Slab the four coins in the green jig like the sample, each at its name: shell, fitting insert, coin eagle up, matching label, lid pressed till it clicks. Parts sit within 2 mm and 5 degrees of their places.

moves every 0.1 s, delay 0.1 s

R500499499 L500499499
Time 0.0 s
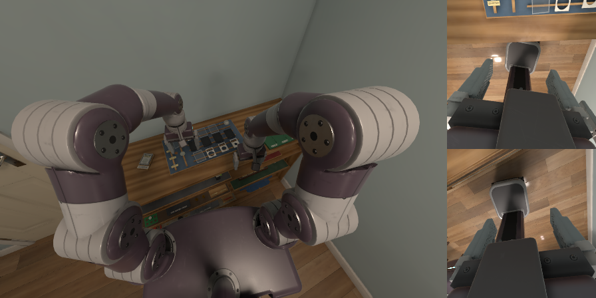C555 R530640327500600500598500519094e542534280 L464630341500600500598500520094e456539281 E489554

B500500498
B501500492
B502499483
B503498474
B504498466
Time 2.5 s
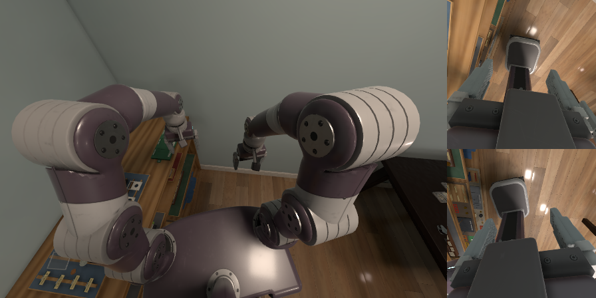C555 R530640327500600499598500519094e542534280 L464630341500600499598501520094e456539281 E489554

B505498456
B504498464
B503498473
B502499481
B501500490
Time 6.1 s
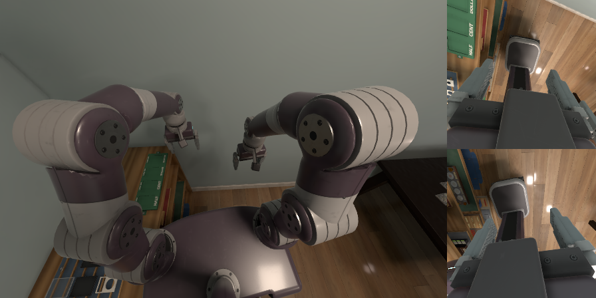C555 R530641327500600500598500519094e542535280 L464630341500600500598500520094e456540282 E489554

R500524499e499522502 L500524499e500522501
R500523499e500522502 L500523499e500522501
R500518499e500521498 L500518499e500521499
R500509499e501515496 L500509499e500514498
hold
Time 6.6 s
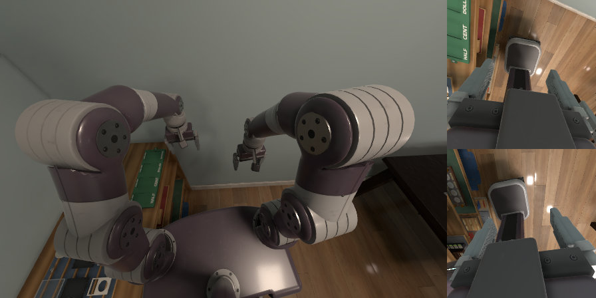C555 R530641327500600499598500519094e542534280 L464630341500600499598500520094e456539281 E489554

hold
hold
hold
hold
E510500
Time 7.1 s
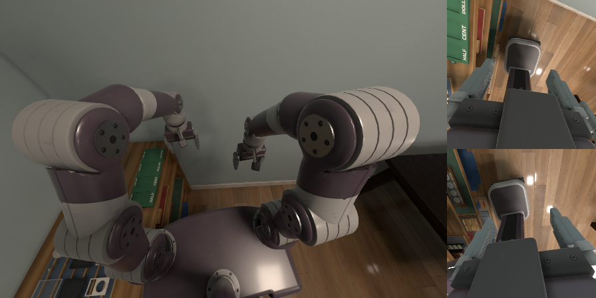C555 R530640327500600499598500519094e542534280 L464630341500600500598500520094e456539281 E489554

E533501
E565502
E599503
E627504
E646505
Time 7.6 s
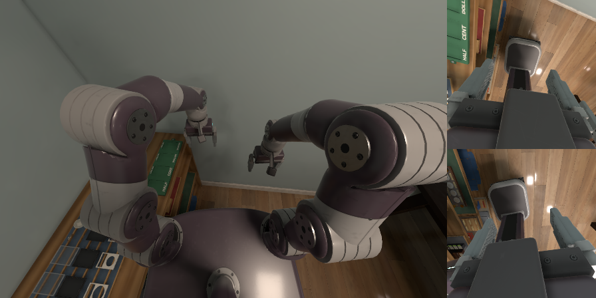C555 R555640316500600499600500491094e554534268 L496630348500600500600500492094e472539293 E505555

E652505
E648504
E631504
E605503
E570502
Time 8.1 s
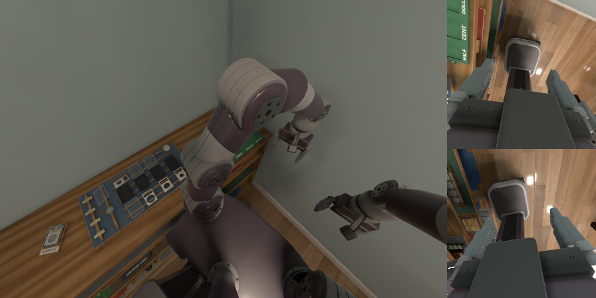C557 R600640258499600500567500425094e566533224 L579629322499600500567500426094e524538298 E548556

hold
hold
hold
hold
hold
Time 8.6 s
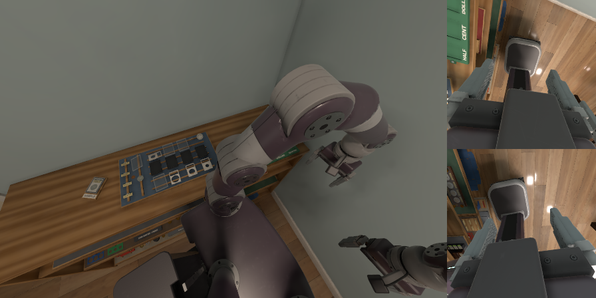C557 R604639240499600500552500414094e564533213 L594629307500600500552500415094e536538294 E559556

hold
L498499500500500500470
L495500501
L490500502500499500500
L480501506500496500500
L471503511500492500500
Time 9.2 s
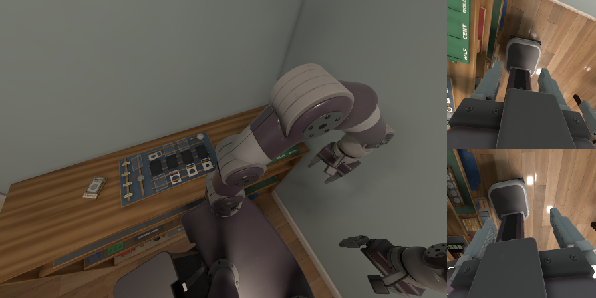C557 R604639240499600500552500414094e563533213 L591630308500600500553500415064e532537294 E559556

L461505518500488500500
L453506523500485500500
L450507526500484500500
L450508526501485501500
L451507527501486501500
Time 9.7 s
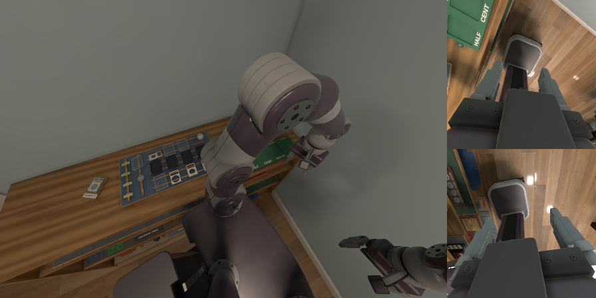C557 R604639240499600500552500414094e564533213 L570633318501600499572499430064e519534294 E559556

L451507528501487501500
L450507528501488501500
L450506527501489501500
L449506525501490501500
L448506524501491501500e493498502
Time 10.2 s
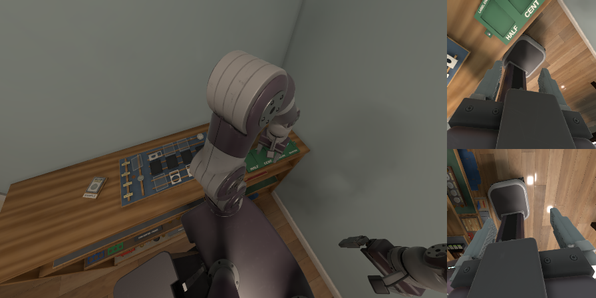C557 R604639240499600500552500414094e564533213 L544637332501600499585499448064e510533293 E559556

L447506522501491502500
L447505520501492502500
L446506517501492502500
L445506515501492501500
L444506512500492501500
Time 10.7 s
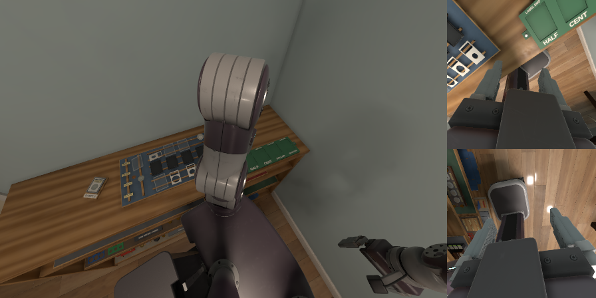C557 R604640240499600500552500414094e564533213 L514641343501600500593499463064e507534296 E559556

L443505509500492502500
L443506506501492502500
L443506504501492502500
L443507501500491502500
L443508499500491502500
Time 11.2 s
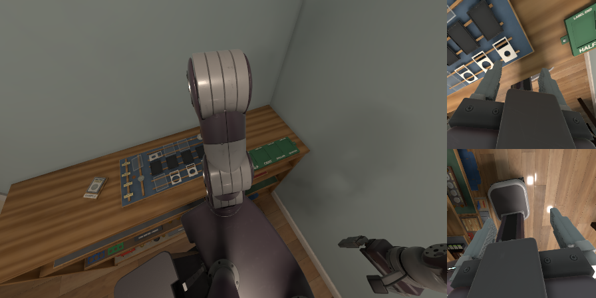C557 R604640240499600500552500414094e564533213 L489644346501600500597499475064e500535303 E559556

L443508497500490502500
L443509496500490502500
L444510495500489502500
L444511494500488502500
L444513493500487501500
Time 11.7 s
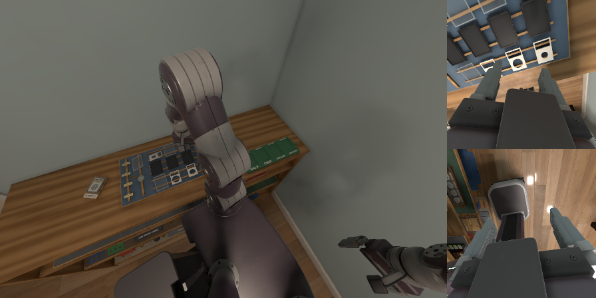C557 R604640240499600500552500414094e565533213 L460649344501600500600499494064e486540310 E559556

L445515493500487501500
L446517494500486501500
L447520494500485502500
L449524495499484502500
L454528495499484501500
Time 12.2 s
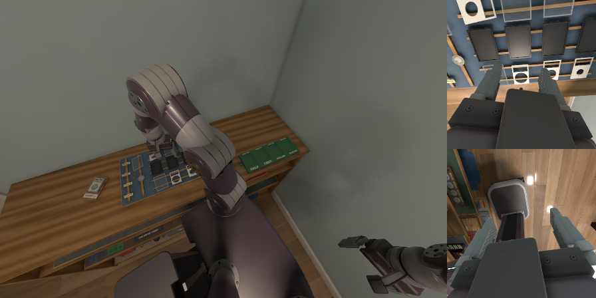C557 R604640240500600500552500414094e565533213 L432659341501600500598499519064e466550315 E559556

L465530496500486501500
L478528496501489501500
L489520498500494502500
L496512499
L500505500
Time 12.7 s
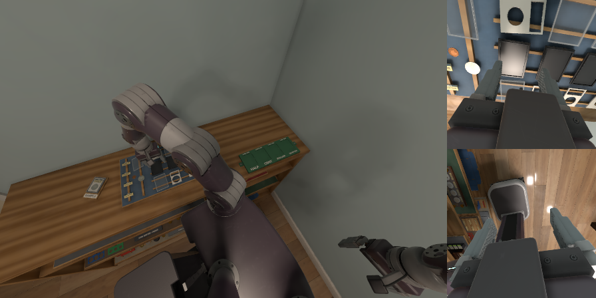C557 R604640240500600500552500414094e565533213 L419672340501600500593500537064e456561317 E559556

hold
hold
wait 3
L501498499
hold
hold
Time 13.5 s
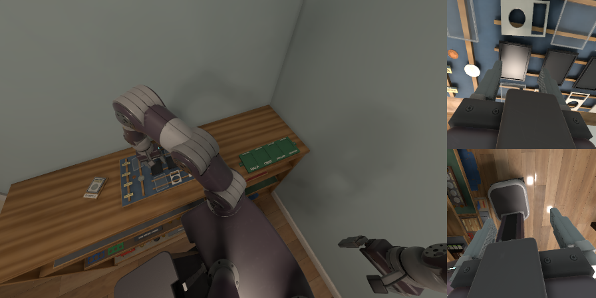C557 R604640240500600500552500414094e565533213 L419673340500600500593500537064e456561317 E559556

hold
L495504496501498500500
L490509493501496500500
L492511494
L497510497
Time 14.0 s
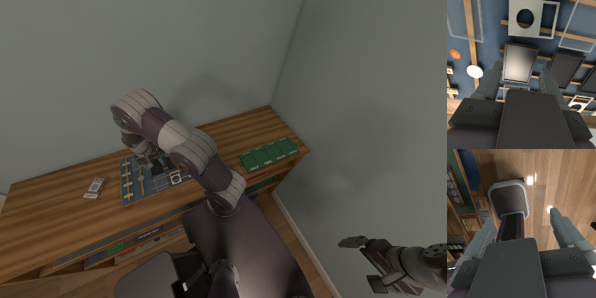C557 R604640240500600500552500414094e565533213 L416676338500600501591500541064e453564317 E559556

L500508499
L501505500
hold
L501501499
L501500499
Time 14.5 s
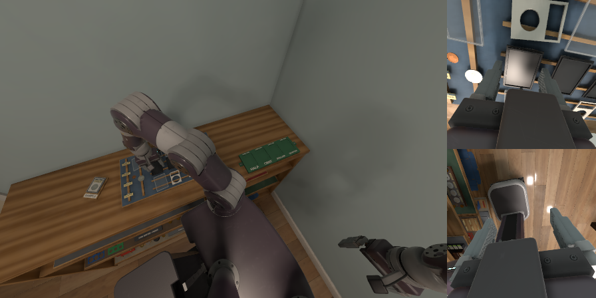C557 R604640240500600500552500414094e565533213 L415679338500600501591500540064e451565317 E559556

hold
hold
L501499500500500500485
hold
hold
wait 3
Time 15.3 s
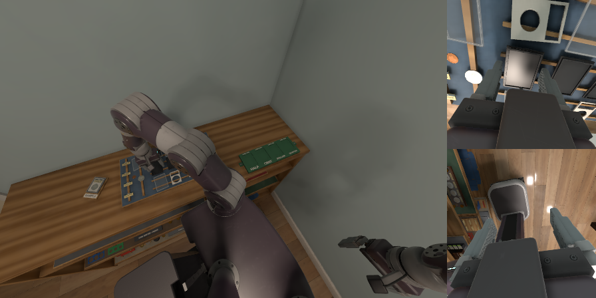C557 R604640240500600500552500414094e565533213 L415679338500600500591500540053e451566317 E559556

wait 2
L503495499
L506490500
L516486501
L528485502
L542489504
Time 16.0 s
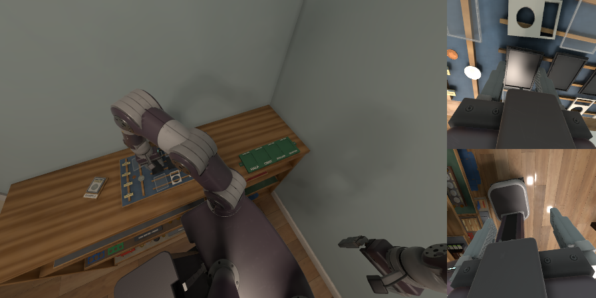C557 R604640240500600500552500414094e565533213 L420675338500600501591500540053e457560317 E559556

L553494506
L559498506
L560499506
Re500501500 L560499506e527488511
L560499506
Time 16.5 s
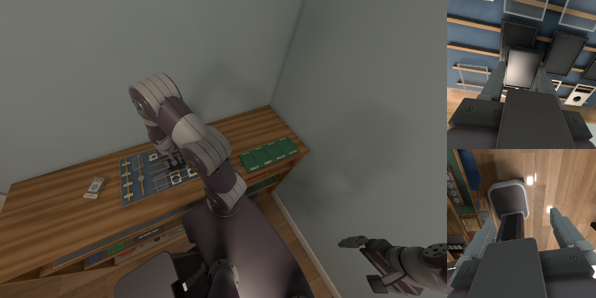C557 R604640240500600500552500414094e565533213 L447673341499600500591501540053e471552321 E559556

L560500506
L560500506
L560499506
L560499506
L560499505
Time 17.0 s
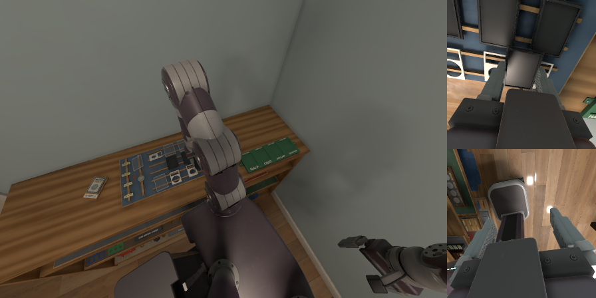C557 R604640240500600500552500414094e564534213 L478673345499600500591501540053e489549326 E559556

L560499506
L560499506
L561500506
L561500505
L561500505
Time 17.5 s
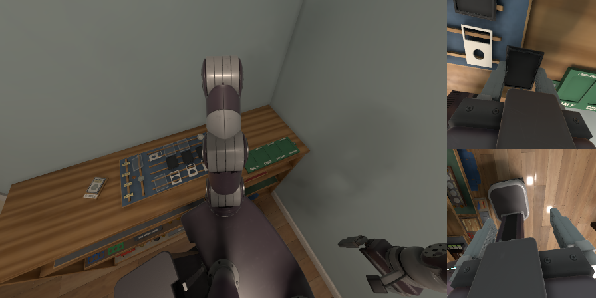C557 R604640240500600500552500414094e564534213 L508673348499600500591501540053e510549329 E559556

L561499506500500498500
L559499506
L551501504
L541503503
L526504502
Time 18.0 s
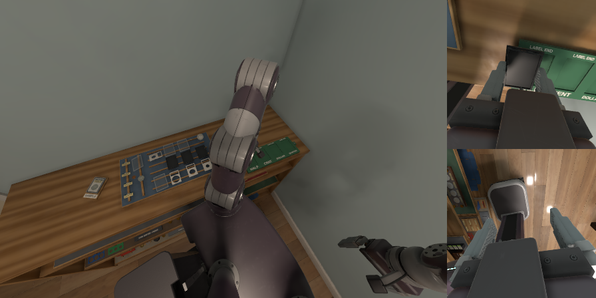C557 R604640240500600500552500414094e564534213 L536674351499600500591501540053e527552328 E559556

L512505501
hold
L501501500
hold
L500499499
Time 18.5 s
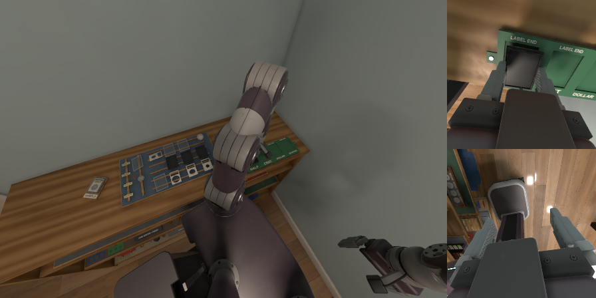C557 R604640240500600500552500414094e564534213 L541676351500600500591500540053e529553329 E559556

L499500499
L498504498
L497508496
L497510497
L498511498
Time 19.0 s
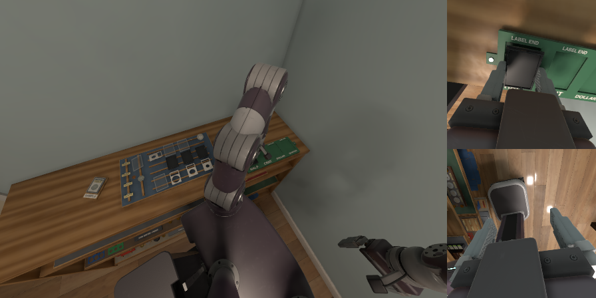C557 R604640240500600500552500414094e564534213 L540679350500600500591500540053e530555331 E559556

L499508499
L500504500
L500502500
L500501499501500500512
hold
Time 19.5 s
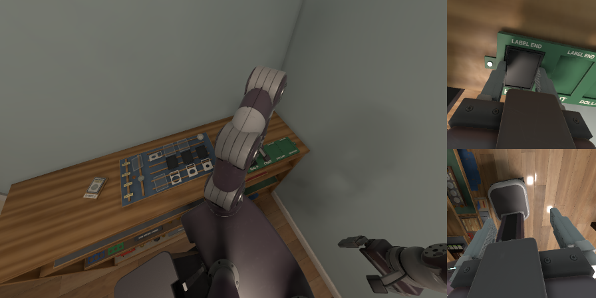C557 R604640240500600500552500414094e564534213 L540682351500600501592500540054e531558333 E559556

L500499499500500500500
hold
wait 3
L499500499
L498500499
hold
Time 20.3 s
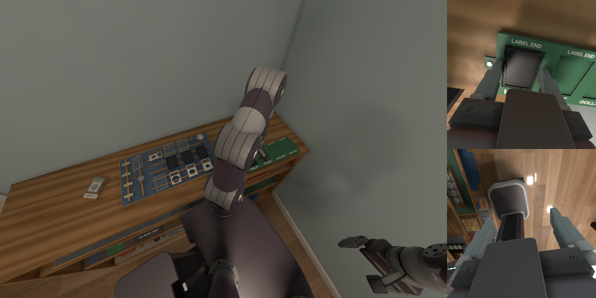C557 R604640240500600500552500414094e564534213 L540682350500600501592500540064e531558333 E559556

hold
hold
L498496499
L496491499
L487484499
L476480498
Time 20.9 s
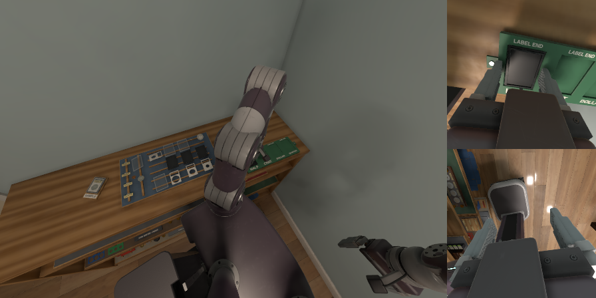C557 R604640240500600500552500414094e564534213 L539680350500600501592500540065e528555331 E559556

L462480497
L452482497
L445486497
L444489497
L443491497
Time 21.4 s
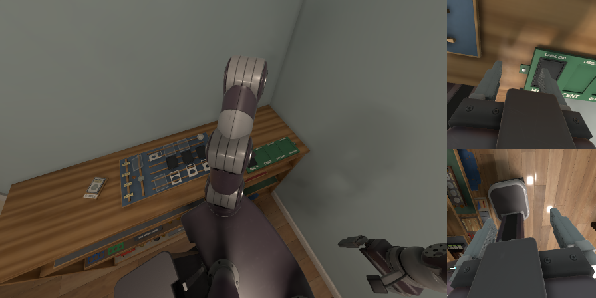C557 R604640240499600500552500414094e564534213 L517671349501600501592499540065e510547326 E559556

L443493497
L443495497
L443496496
L442497496
L442499497
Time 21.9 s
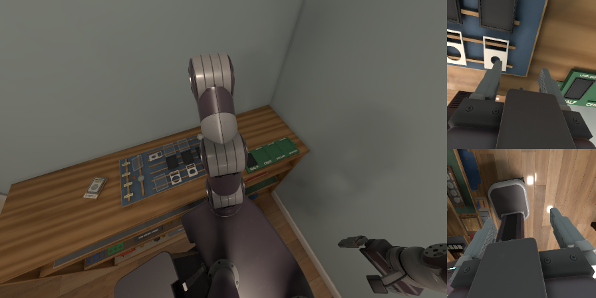C557 R604640240499600500552500414094e564534213 L488668348502600501592498540065e493546323 E559556

L443500497499500502500
L443501497
L442502496
L443504496
L444506496
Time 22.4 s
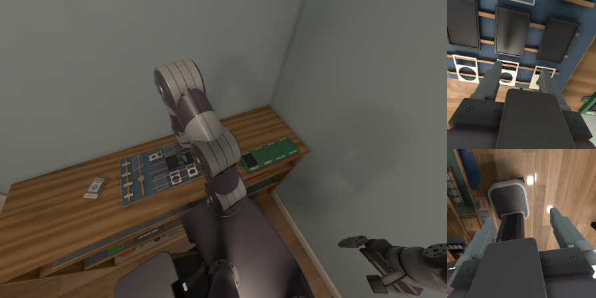C557 R604640240499600500552500414094e565534213 L459669346501600500592499540065e476550322 E559556

L446509497
L454511497
L464512498
L479511498
L491509499
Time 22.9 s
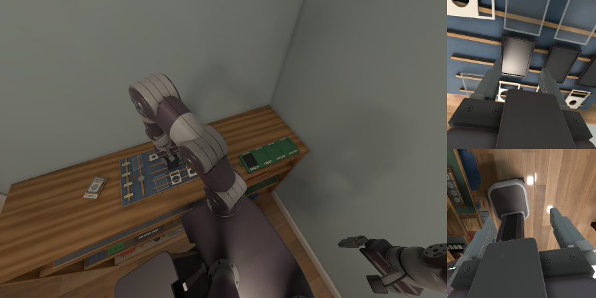C557 R604640240500600500552500414094e565534213 L436674345501600500592499540065e463558322 E559556

hold
hold
hold
hold
hold
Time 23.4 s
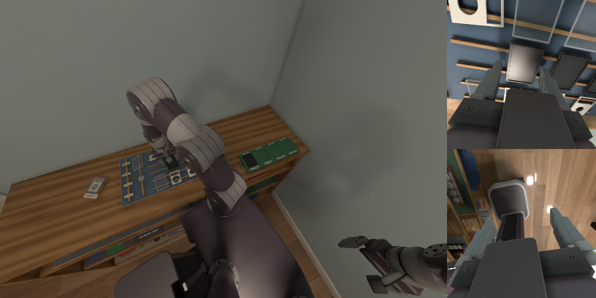C557 R604640240500600500552500414094e565534213 L434676345500600500592500540065e462559322 E559556

L501499500
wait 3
L502503501
L503506502
L502506502
L501504500
L501502499
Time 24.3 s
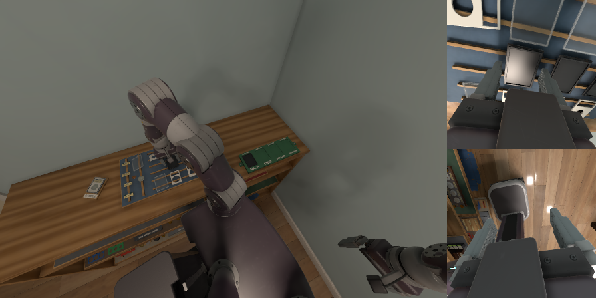C557 R604640240500600500552500414094e565534213 L435678346500600500592500540065e461561324 E559556

L501501499
hold
hold
hold
L501499500500500500485
hold
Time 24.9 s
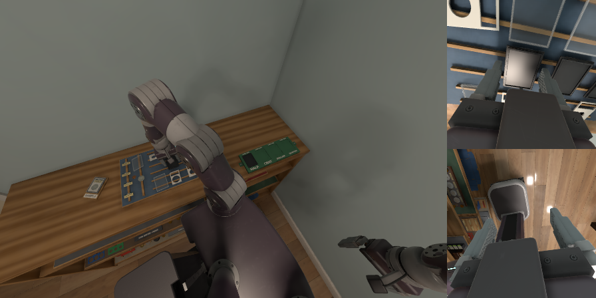C557 R604640240500600500552500414094e565534213 L435679346500600500592500540054e461561324 E559556

L501499499
hold
hold
L501499499500500500497
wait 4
L502495500
L505491500
L516490501
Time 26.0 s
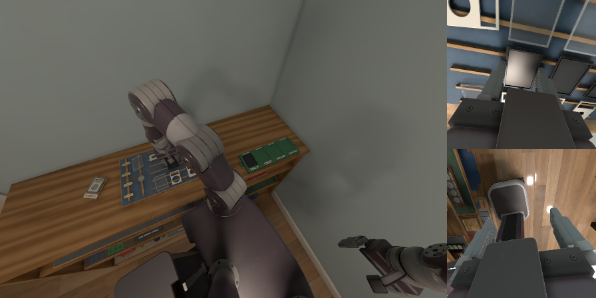C557 R604640240500600500552500414094e565534213 L435678346500600500592500540053e462560324 E559556

L530492502
L544494504
L554497505
L558499506
L559499505
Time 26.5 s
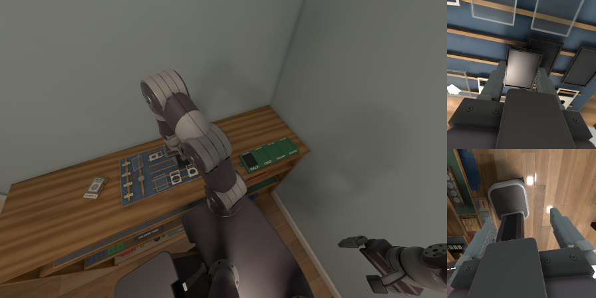C557 R604640240500600500552500414094e565534213 L455675348499600500592501540053e475554327 E559556

L559499505
L559500505
L560500506
L560499505
L560499505
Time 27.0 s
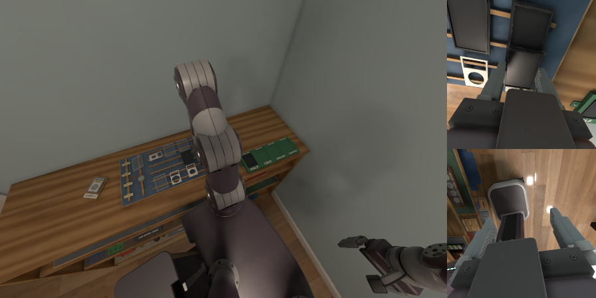C557 R604640240500600500552500414094e564534213 L485676351499600500592501540053e494552331 E559556

L559499505
R500500499 L560499505
L559499505
L559500505
L560500506
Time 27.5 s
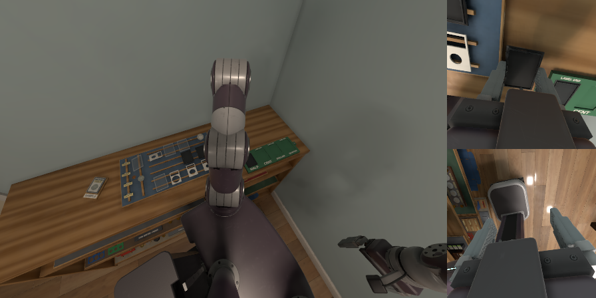C557 R604640240500600500552500414094e564534213 L515675354499600500592501540053e515552332 E559556

L559499505
L559499505
L559499505
L558500505
L551501504
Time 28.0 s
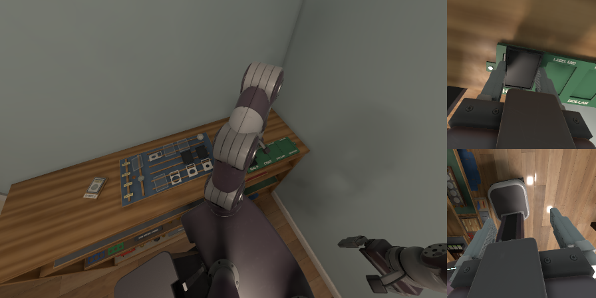C557 R604640240500600500552500414094e564534213 L545676357499600500592501540053e533556331 E559556

L539502503
L524504502
L511505501
L503503500
hold
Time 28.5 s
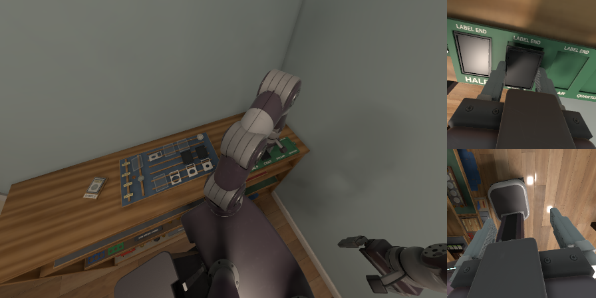C557 R604640240500600500552500414094e564534213 L560678359499600500592500540053e539560331 E559556

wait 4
L499499499
hold
hold
L499499499
hold
L499501499
L499506499499500499500
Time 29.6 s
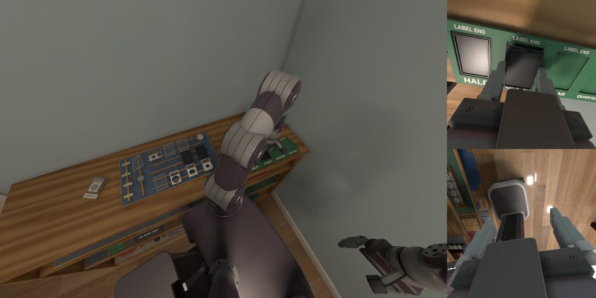C557 R604640240500600500552500414094e564534213 L560678359500600500592500540053e539560332 E559556

L499508499
L499507500
L499505499
hold
L499502499500500500511
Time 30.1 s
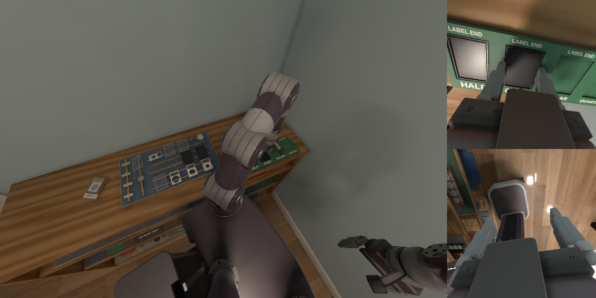C557 R604640240500600500552500414094e564534213 L559682359500600499592500540053e540562334 E559556

hold
hold
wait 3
L498495499
L496491499
L487484499
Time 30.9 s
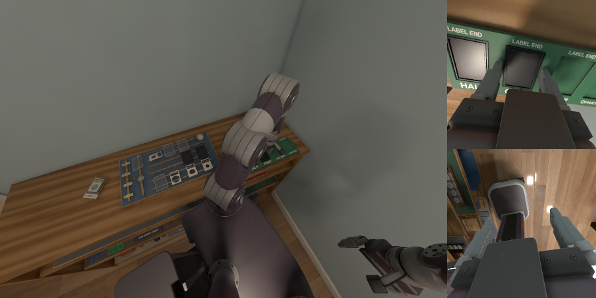C557 R604640240499600500552500414094e564534213 L559681359500600499592500540064e539561333 E559556

L476481498
L462480498
L452482497
L446486497
L444489497500500501500
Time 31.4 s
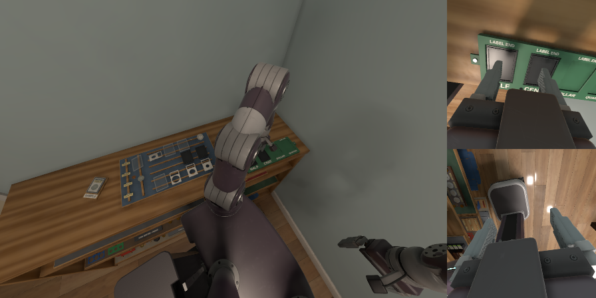C557 R604640240499600500552500414094e564534213 L542672358501600499592499540064e525552330 E559556

L443491497
L444493497
L443495497
L443497496
L443498497
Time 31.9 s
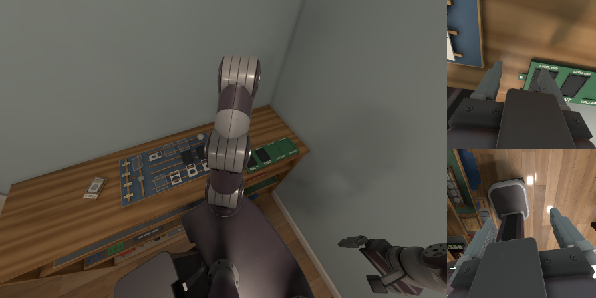C557 R604640240499600500552500414094e564534213 L513668357502600499592499540064e508548328 E559556

L443499497
L442499497
L443501497501500502500
L442503496
L442504496
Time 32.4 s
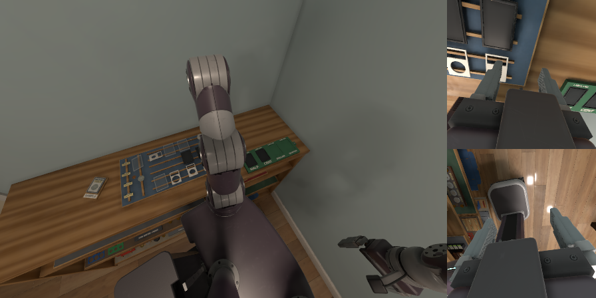C557 R604640240499600500552500414094e564534213 L484668356501600500592499540064e491549327 E559556

L444506497
L445508497
L453511497
L465513498
L479512499
